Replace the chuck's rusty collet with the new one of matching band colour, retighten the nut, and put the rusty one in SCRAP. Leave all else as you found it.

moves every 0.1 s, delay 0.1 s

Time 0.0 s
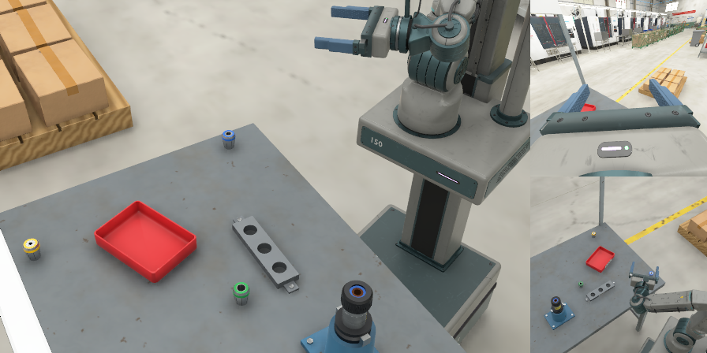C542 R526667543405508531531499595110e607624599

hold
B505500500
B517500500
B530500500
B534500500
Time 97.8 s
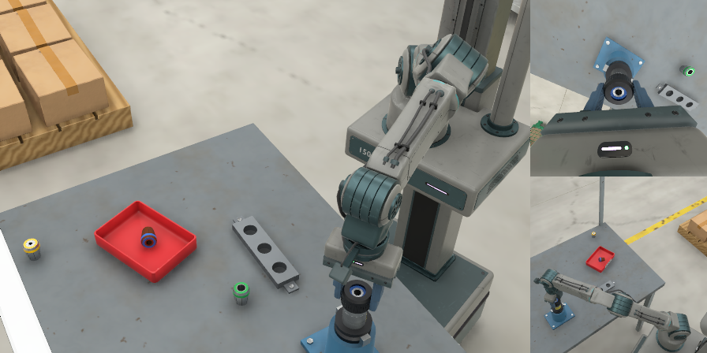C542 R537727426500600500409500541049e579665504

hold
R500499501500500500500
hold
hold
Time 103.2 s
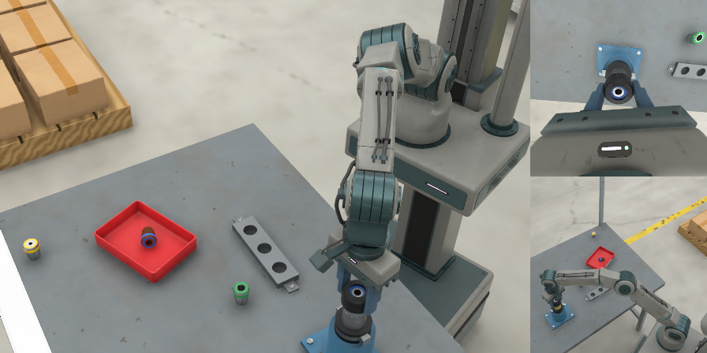C542 R537727427500600500441500581049e553664513

R500500500500560500500
R500500500500560500500
R500500500500559500500
R500500500500559500500
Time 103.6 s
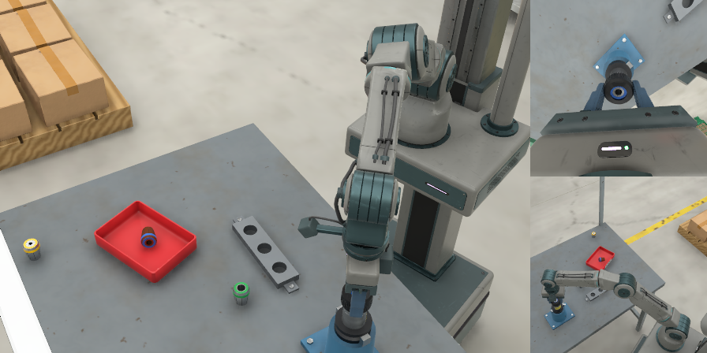C542 R537727427500600500521500598049e557663512

R500500500500560501500
R499500500500560501500
R499500500500560501500
R499500500500559500500
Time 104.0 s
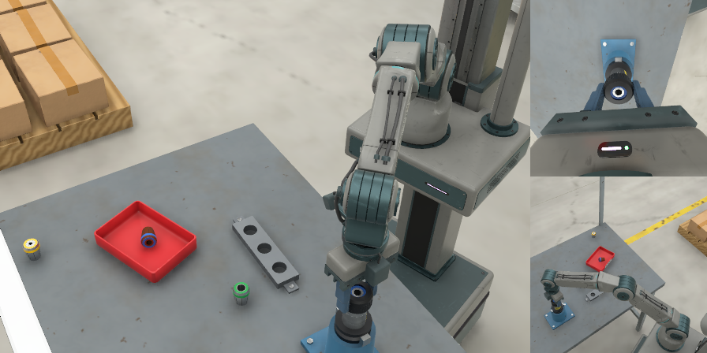C542 R537727427501600500587500550049e561662511

R500500500500559500500
R500499500501560500500
R500499500501560500500
R500499500500560500500
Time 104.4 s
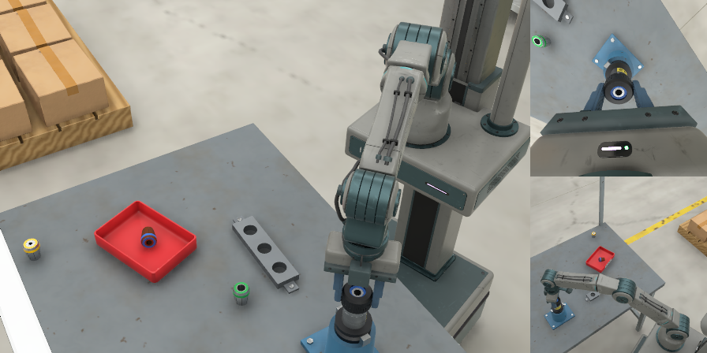C542 R537727427501600500595499469049e564662510

R500499500500559501500
R499499500500559501500
R499499500500560501500
R499499500500560500500
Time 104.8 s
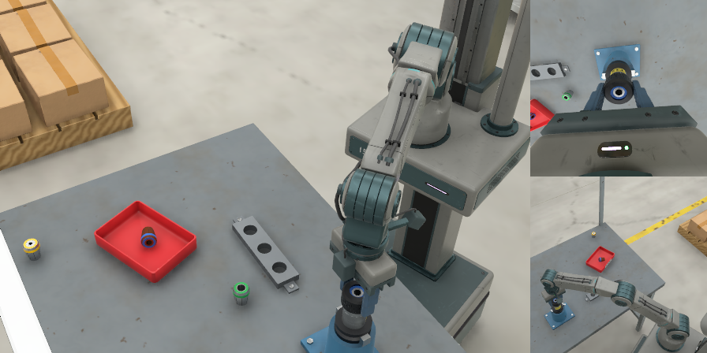C542 R537727427501600500541500409049e568662509

R499499500500560500500
R499499500501559500500
R499499500501559500500
R499499500501560500500
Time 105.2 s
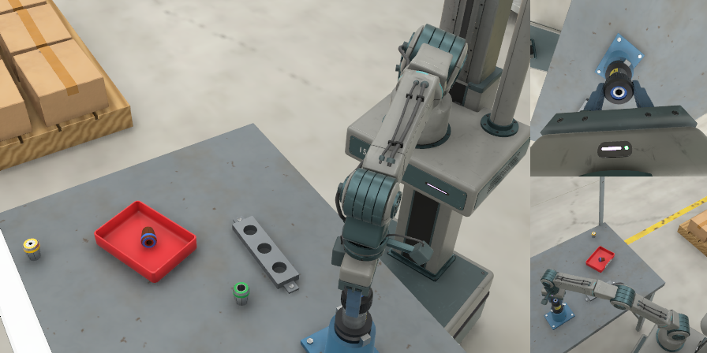C542 R537727427501600500459500409049e572662507

R499498500501560500500
R499498500501560500500
R499498500500559500500
R499498500500559500500
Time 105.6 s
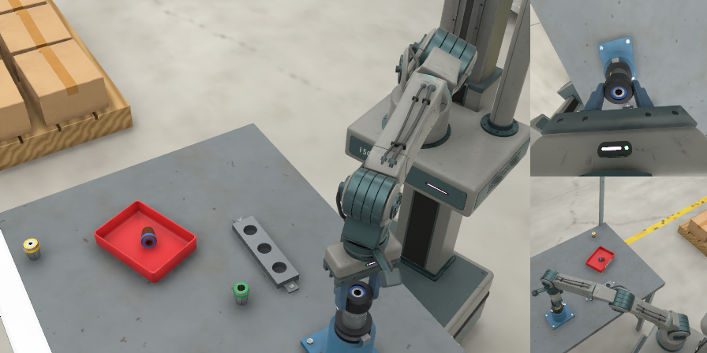C542 R537727427500600500405500469049e575664506

R499498500500554500500
R499499500501539500500e513510493
R499499501501526500500e522517486
R498500501501518500500e529527482
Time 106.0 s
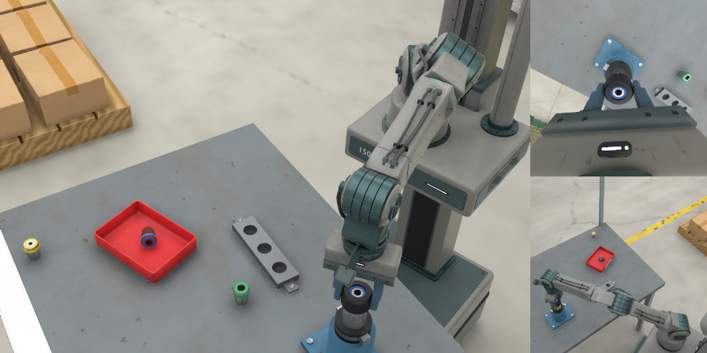C542 R537727426501600500407501538050e579666504

R499498501500515500500e525527483
R500498500
hold
hold
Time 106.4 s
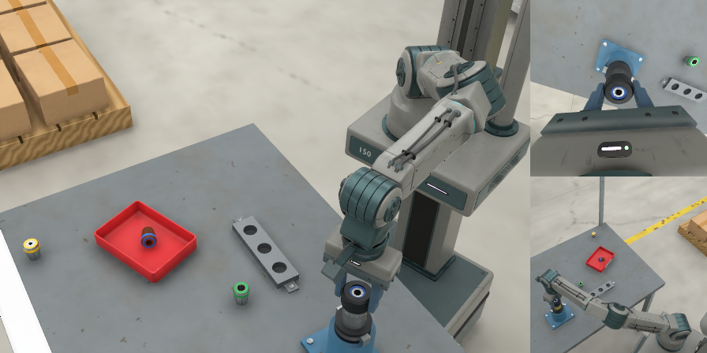C542 R537727426501600500416501554050e588674498

R500499501500501501530
hold
hold
hold
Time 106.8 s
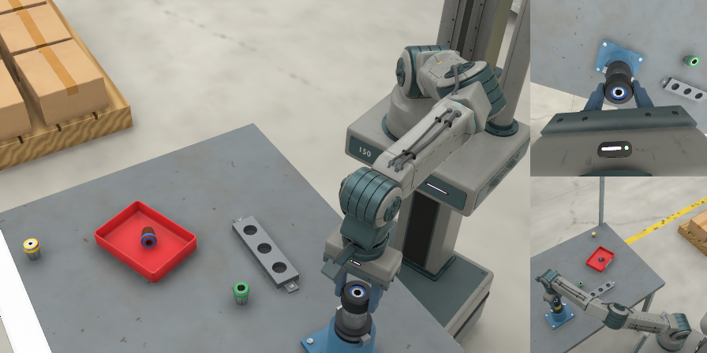C542 R537727426501600500416500554049e588674498

hold
hold
R500500500500501500500
hold
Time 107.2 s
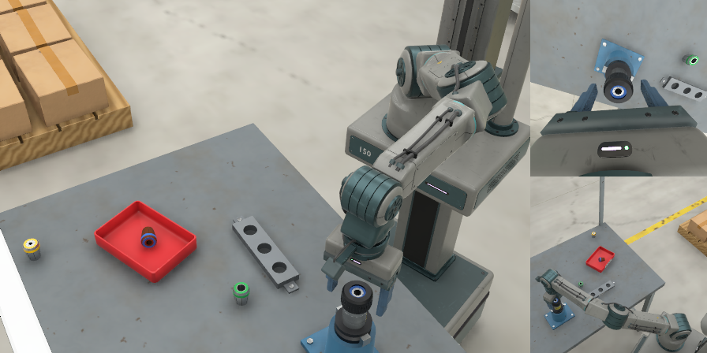C542 R537727427500600500416500554079e588674498

R500497500
R500490500e499502499
R500483500498499500500e501499501
R500478500495497500500
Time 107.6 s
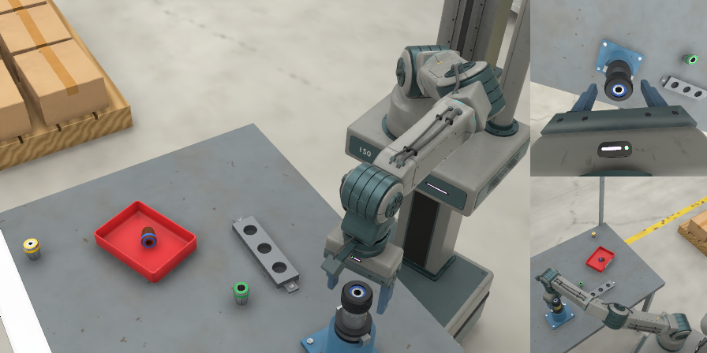C542 R537724426500600500416500555079e588674498

R500476500491494500500
R501478501487491501500
R502484501484490501500
R503486501483490502500
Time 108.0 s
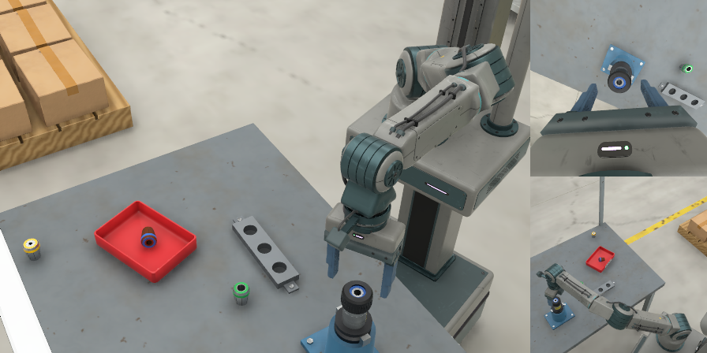C542 R537716426501599486411507546079e591668502

R501487502484490503500
R501488502484490503500
R502489502484491504500
R502489502483491504500
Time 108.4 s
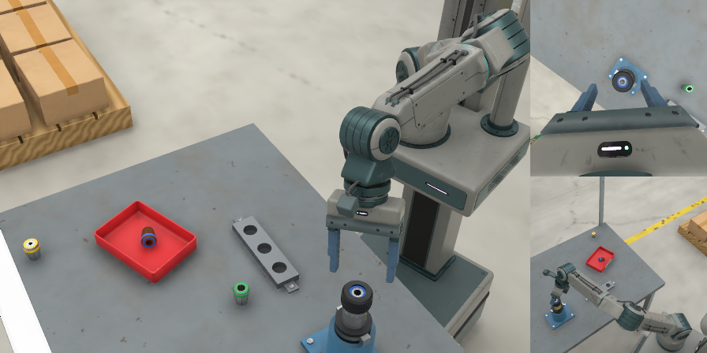C542 R538711427501593463406514530079e598657510

R502488502483491505500e508478524
R502488503483491505500e505479524
R503488503484491506500
R503487504484492506500
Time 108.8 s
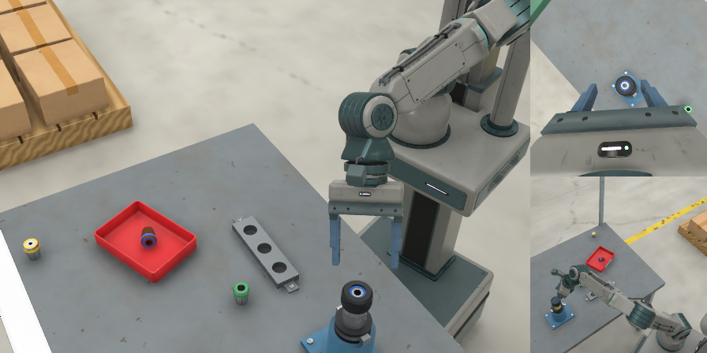C542 R539706428502582442402513515079e601647520

R502487504484492507500
R502486505483493507500
R503486506484494507500
R503487507487495506500
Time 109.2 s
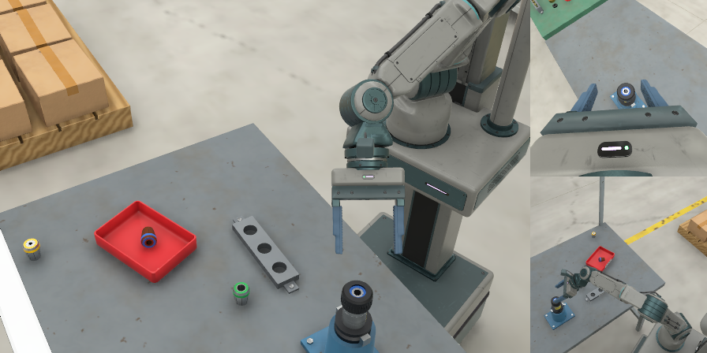C542 R540701429502566425400505502079e599639532

R502490505491496505500
R501495502
hold
hold
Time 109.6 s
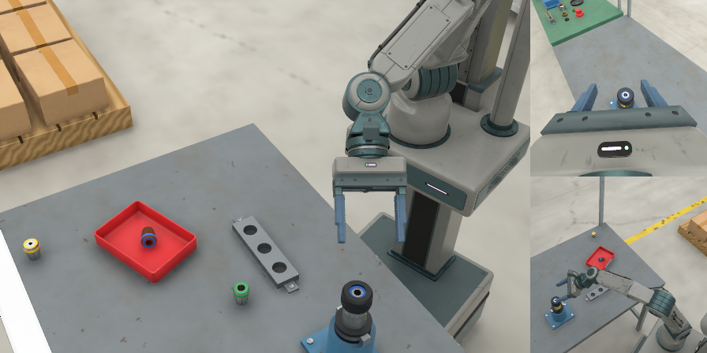C542 R541698431502558418400500498079e597634539

hold
hold
hold
hold
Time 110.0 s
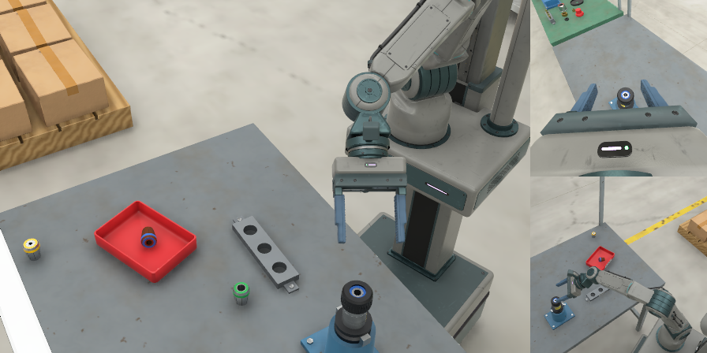C542 R541698431502558418400500498079e597634539

hold
hold
hold
hold
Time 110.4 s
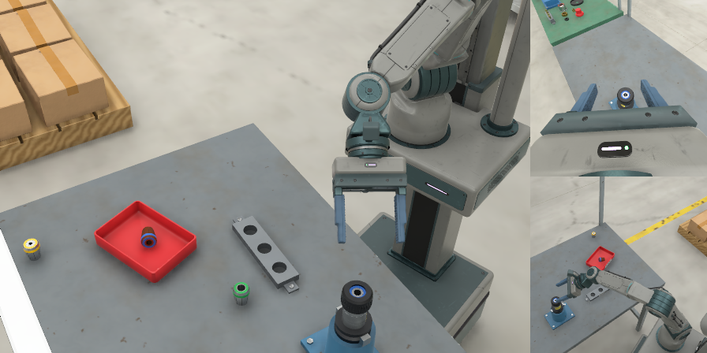C542 R541698431502558418400500498079e597634539

done
